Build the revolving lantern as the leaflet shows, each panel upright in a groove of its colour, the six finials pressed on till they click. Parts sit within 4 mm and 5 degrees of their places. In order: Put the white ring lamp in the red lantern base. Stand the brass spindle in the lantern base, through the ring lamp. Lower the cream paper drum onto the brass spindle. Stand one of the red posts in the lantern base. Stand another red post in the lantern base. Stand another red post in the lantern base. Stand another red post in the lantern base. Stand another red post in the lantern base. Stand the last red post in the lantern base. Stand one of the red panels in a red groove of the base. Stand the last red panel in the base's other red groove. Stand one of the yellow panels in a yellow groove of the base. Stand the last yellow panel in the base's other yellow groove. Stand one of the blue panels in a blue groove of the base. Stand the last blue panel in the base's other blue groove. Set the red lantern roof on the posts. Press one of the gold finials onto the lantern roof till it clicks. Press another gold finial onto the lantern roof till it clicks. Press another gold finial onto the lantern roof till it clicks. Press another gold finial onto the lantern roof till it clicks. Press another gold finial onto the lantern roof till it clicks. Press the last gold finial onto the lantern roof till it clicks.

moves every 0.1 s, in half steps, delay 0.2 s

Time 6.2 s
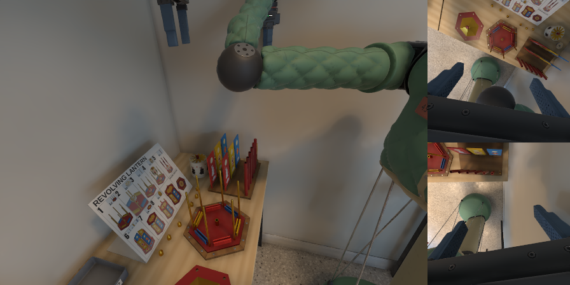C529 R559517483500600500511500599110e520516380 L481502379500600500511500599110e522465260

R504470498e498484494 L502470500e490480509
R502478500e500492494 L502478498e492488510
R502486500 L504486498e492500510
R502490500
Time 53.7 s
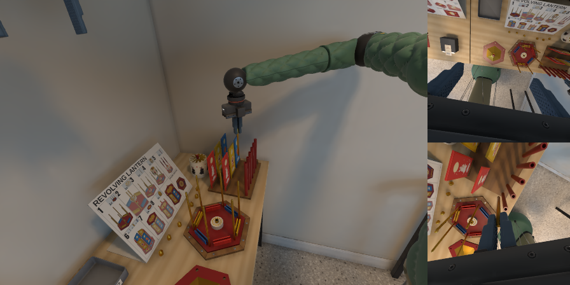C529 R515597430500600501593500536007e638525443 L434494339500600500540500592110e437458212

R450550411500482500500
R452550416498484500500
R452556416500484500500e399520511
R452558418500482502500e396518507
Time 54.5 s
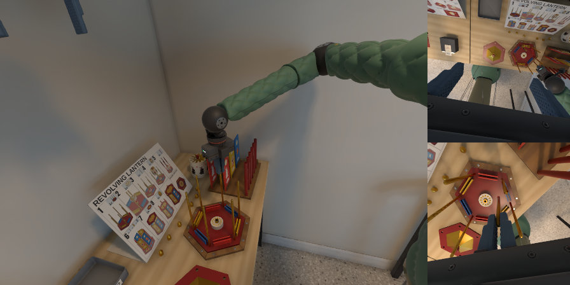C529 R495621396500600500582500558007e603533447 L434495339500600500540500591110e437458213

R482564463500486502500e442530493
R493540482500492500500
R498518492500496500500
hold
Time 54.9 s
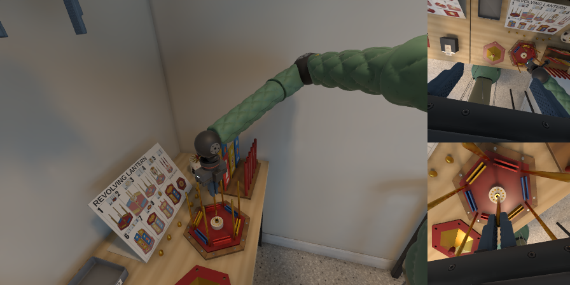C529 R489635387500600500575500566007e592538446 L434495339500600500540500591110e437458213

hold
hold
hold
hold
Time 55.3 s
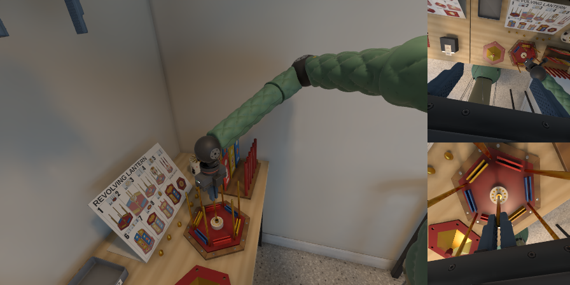C529 R489637386500600500574500567007e591539446 L434494339500600500540500591110e437458213

R502498498
R502502498498500500500
R502506498
R502508498
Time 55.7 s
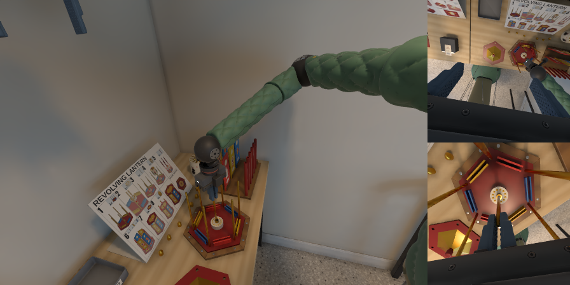C529 R489637386500600500574500567007e591539446 L434494339500600500540500592110e437458213

R502508496
R502508496
R500510496
R500510498
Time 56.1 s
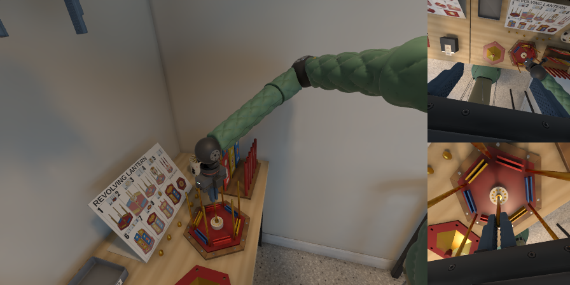C529 R489639386500600499574500567007e591540446 L434494339500600500540500591110e437458213

R500508496
R502508496
R502508496
R502510498
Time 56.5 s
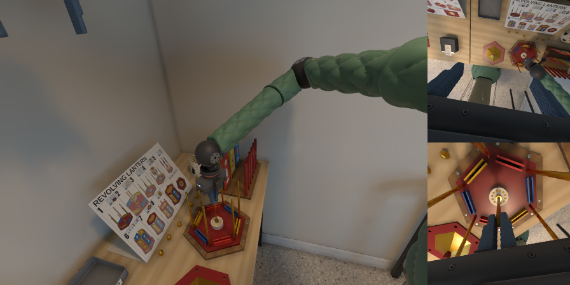C529 R489642386500600499574500567007e591541446 L434494339500600500540500591110e437458213

R500508498
R500508498
R500506498
hold
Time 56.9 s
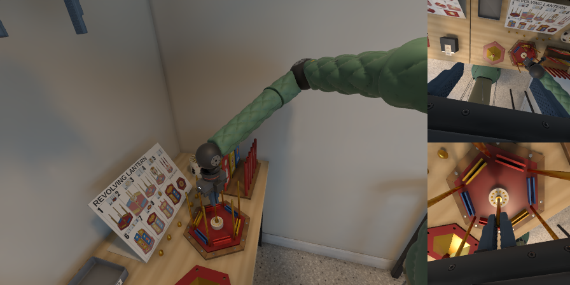C529 R489644386500600499574500567007e590542445 L434494339500600500540500591110e437458213

R502500498
hold
hold
R500496498
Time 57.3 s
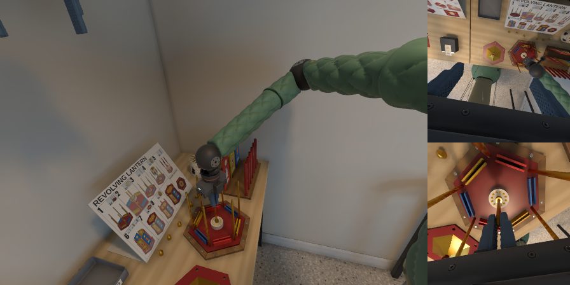C529 R489645386500600499574500567007e590542445 L434494339500600500540500591110e437458213

hold
hold
hold
R502496496500500500527
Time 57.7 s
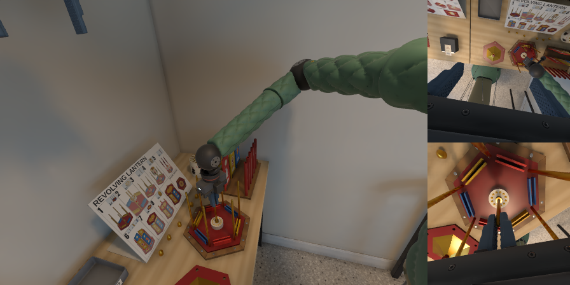C529 R489645386501600499574500567007e590542445 L434494339500600500540500591110e437458213

hold
hold
hold
R500490498
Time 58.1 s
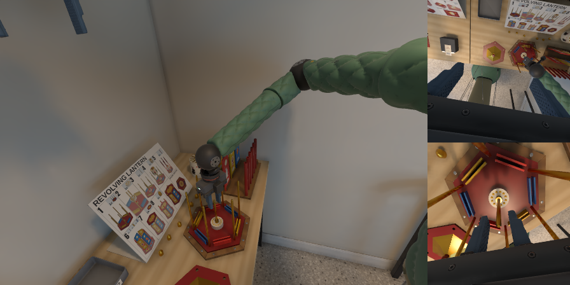C529 R489645386501600499574500567034e590542445 L434494339500600500540500591110e437458213

R500466498
R502444498
R502436498
R500446508502496500500
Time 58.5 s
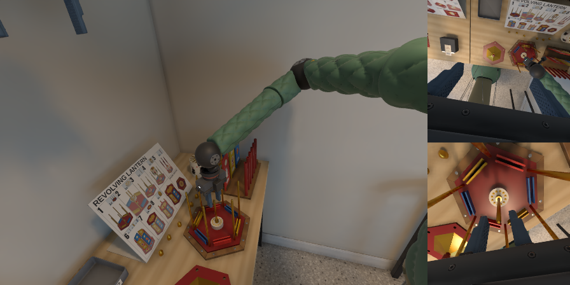C529 R489639386501600499574500567034e592540446 L434494339500600500540500591110e437458213

R492462534502490500500
R485472563500486500500e504480502
R478476589500482500500
R477476603500482500500
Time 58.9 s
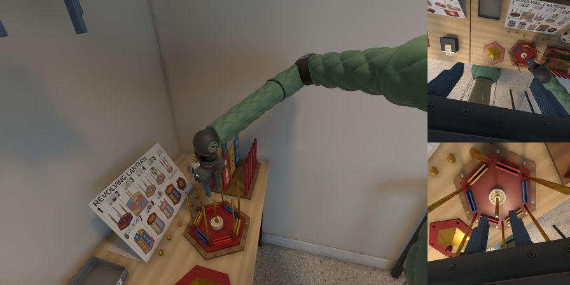C529 R487631393500600499570500572034e595536447 L434494339500600500540500592110e437458213

R477476609500484500500
R476476611502484500500
R475478609502484500500
R475482609502484500500e480494499
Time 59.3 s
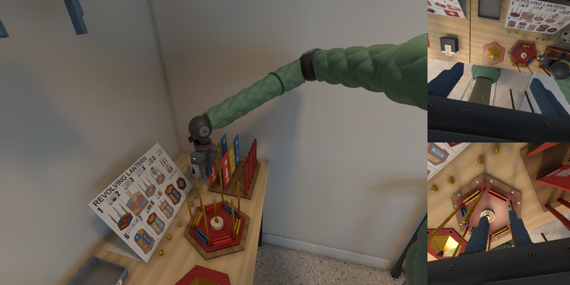C529 R482628413501600499562501579034e598534447 L434494339500600500540500591110e437458213

R475484609502484500500e474496499
R474486611502484502500e472500499
R474492611500484502500e466502498
R474496611500484500500
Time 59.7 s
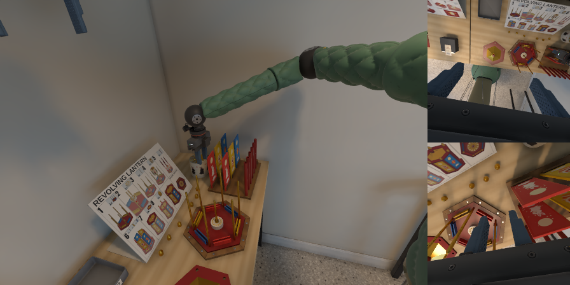C529 R476625439501600500551500586034e598532447 L434494339500600500540500591110e437458212

R474502611502484500500
R475510609502484500500
R475522607502484502500
R477536597502484500500
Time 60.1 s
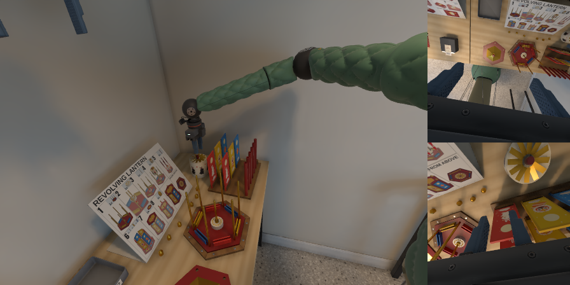C529 R470626463501600499541501591034e592533447 L434494339500600500540500591110e437458212

R484556585502484500500e423534486
R487564559502486500500
R492564534504490502500
R497548514502494502500
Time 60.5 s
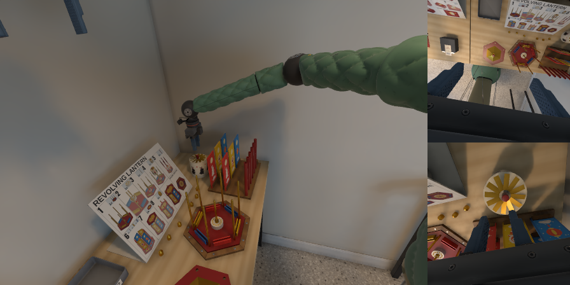C529 R466637481501600499530501595034e582538445 L434494339500600500540500591110e437458212

R502526502
hold
R502496496502500500500
hold
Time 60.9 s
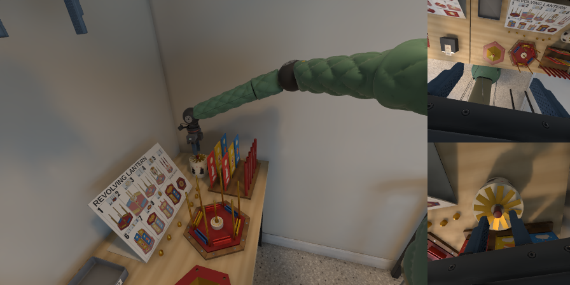C529 R466644483500600499527501596034e579541444 L434494339500600500540500591110e437458212

R500502496
R500518494
R500532494
R500534496
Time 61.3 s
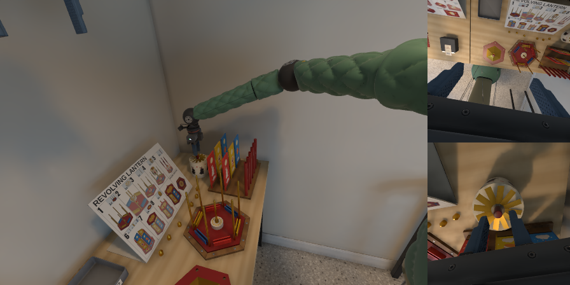C529 R466645482500600500527500596034e579542444 L434494339500600500540500592110e437458212

R500526496
R502514496
R502502496
hold
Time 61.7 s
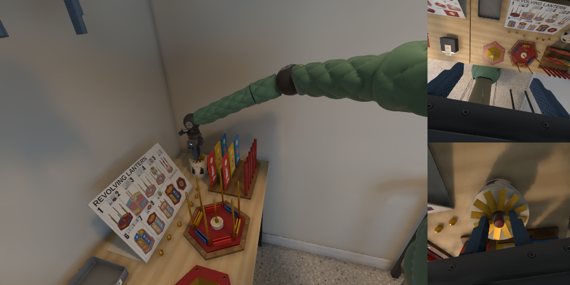C529 R465652482500600500527500596034e577545443 L434494339500600500540500591110e437458212

hold
hold
R502496498500500500476
hold
hold
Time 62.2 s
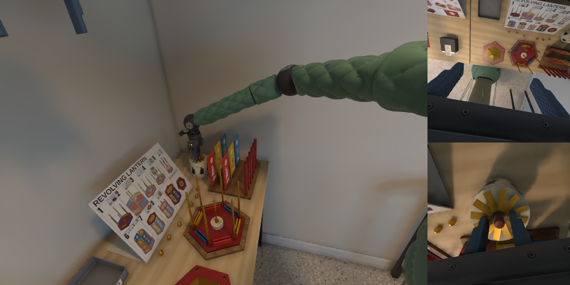C529 R465652482500600500527500596034e577545443 L434494339500600500540500591110e437458212

hold
hold
R500474496e476498495
R500448496500500500494e486484497
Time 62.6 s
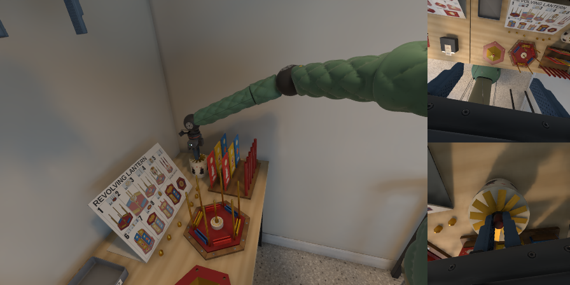C529 R466652482500600500527500596015e577545443 L434494339500600500540500591110e437458212

R500416498e494474502
R502394496e500470504
R504382490e506466504
R505382482e504464504
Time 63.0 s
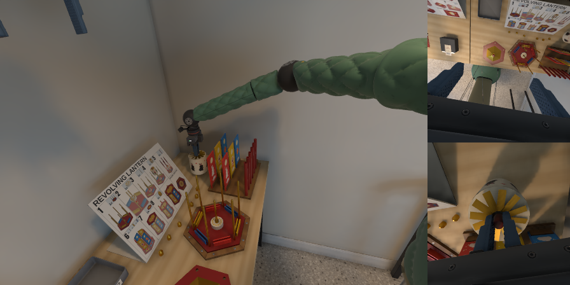C529 R465641482500600500527500596015e581538445 L434495339500600500540500591110e437458212

R508386466
R512394451
R515402437
R518412425
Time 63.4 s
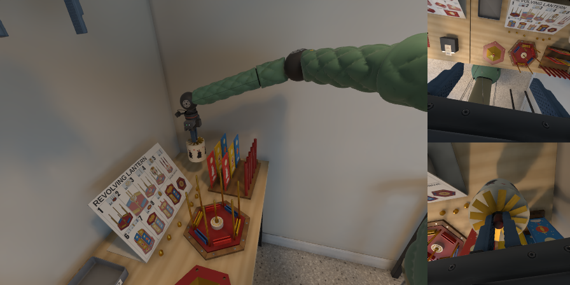C529 R466618478500600500527500596015e589530446 L434494339500600500540500592110e437458212

R520418413e516476503
R523428407e516480501
R525436401e512482503
R523444397
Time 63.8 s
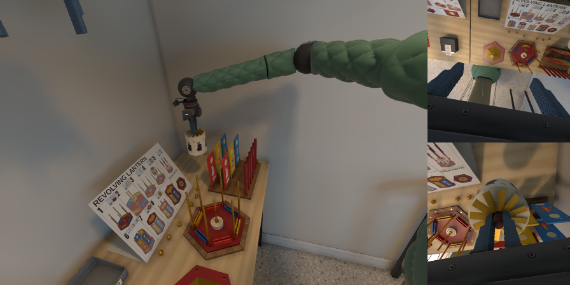C529 R470601463500600500527500596015e597524447 L434494339500600500540500592110e437458212

R525456393
R525460391
R528470387
R528474387
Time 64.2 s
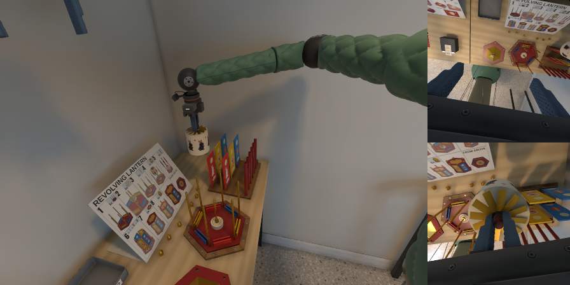C529 R475590442500600500527500596015e603522447 L434494339500600500540500592110e437458212

R528484385e490498500
R528492383e482496499
R526504381e478502501
R526516387e474508499
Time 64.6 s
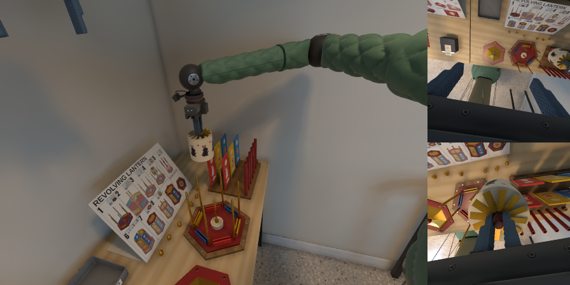C529 R481586420500600500527500596015e604521448 L434494339500600500540500591110e437458212

R525534393e470514501
R525550401e462518498
R520568417500500500500
R515582435
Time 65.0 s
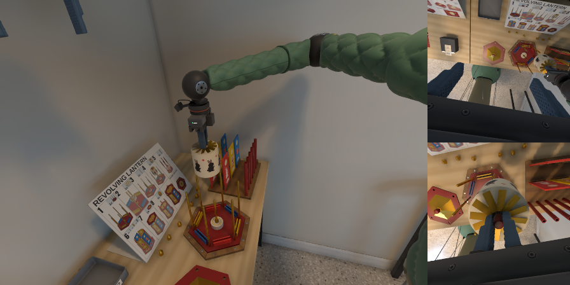C529 R486591398500600500527500596015e601523447 L434495339500600500540500592110e437458213

R510582456
R507564478
R504538490
hold
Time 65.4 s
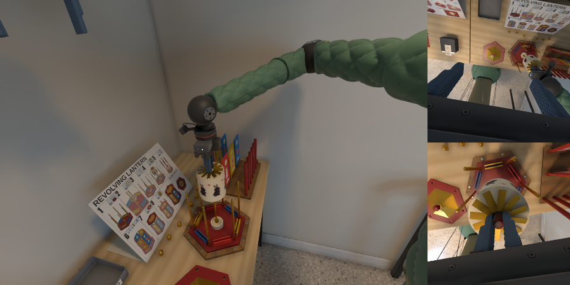C529 R488606387500600500528500596015e597527447 L434494339500600500540500591110e437458213

hold
R500494498
R500496498
hold
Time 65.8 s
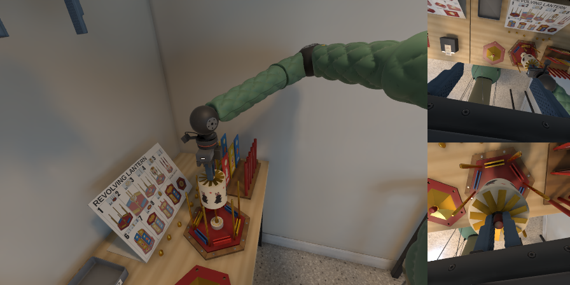C529 R489611386500600500527500596015e596529447 L434494339500600500540500591110e437458213

R500500498
R500508498
R500518498
R500528496e482506499
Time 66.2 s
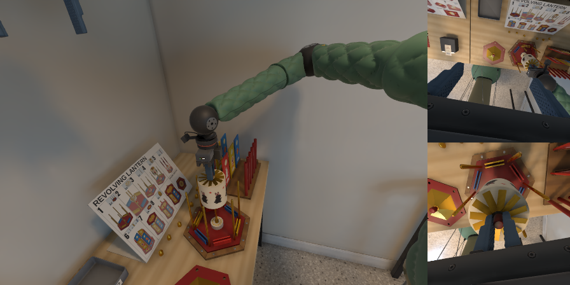C529 R489611386500600500527500596015e596529447 L434494339500600500540500592110e437458213

R502538496
R502560498
R502578498
R500582498
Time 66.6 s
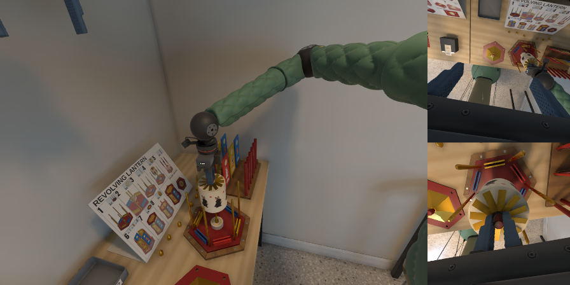C529 R488619386500600500527500596015e594532447 L434494339500600500540500591110e437458213

R500574496
R502552498e476522495
R502528498e482510497
hold
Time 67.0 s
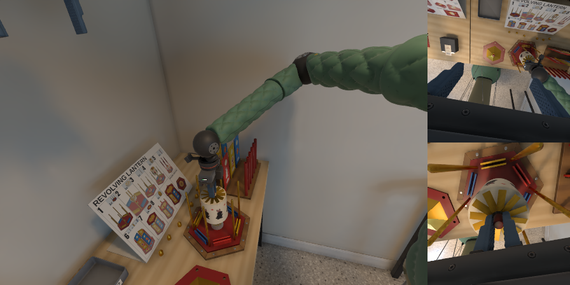C529 R488634386500600500527500596015e592537446 L434494339500600500540500591110e437458213

R502500496
R502496496
hold
hold
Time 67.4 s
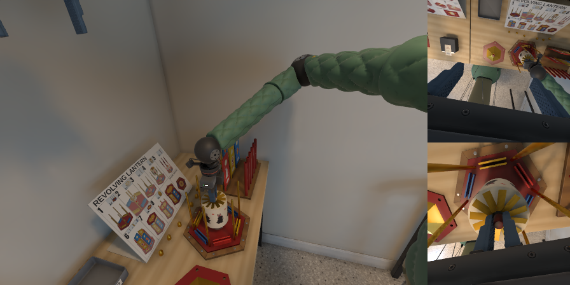C529 R488638386500600500527500596015e591538446 L434494339500600500540500591110e437458213

R500496498500500500515
hold
hold
hold
R502486496
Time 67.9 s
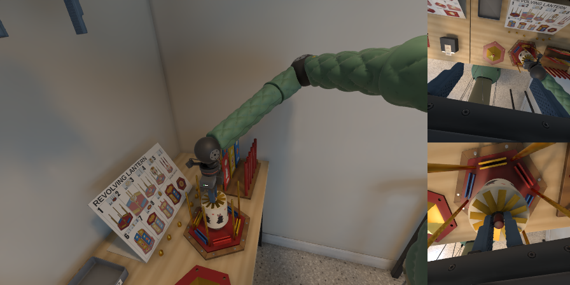C529 R488638386500600500527500596029e591538446 L434494339500600500540500591110e437458213

R502464496
R504454500500498500500
R510460508500494500500
R525472523500488500500
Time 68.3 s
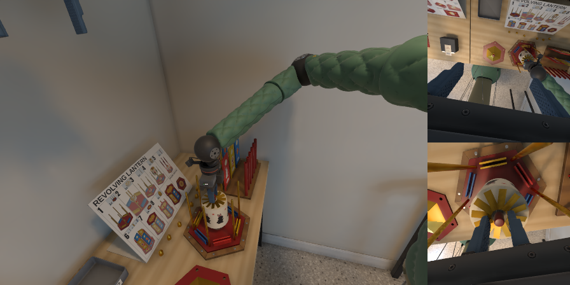C529 R488635386500600500527500596030e591537446 L434494339500600500540500591110e437458213

R546474544500484500500
R565476563500480500500e582478504
R576476576502478500500
R576476578502478500500
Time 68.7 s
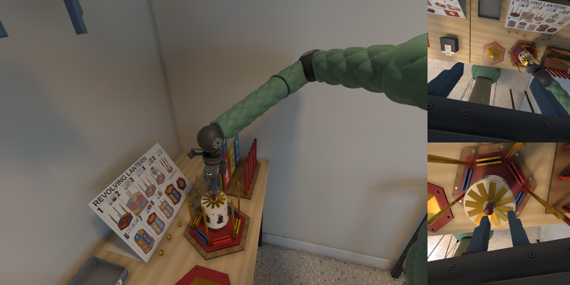C529 R493629391500600500520500598030e600534447 L434494339500600500540500591110e437458213

R578478578500480498500
R576482578500480498500
R578486582500478500500
R568492574500478500500
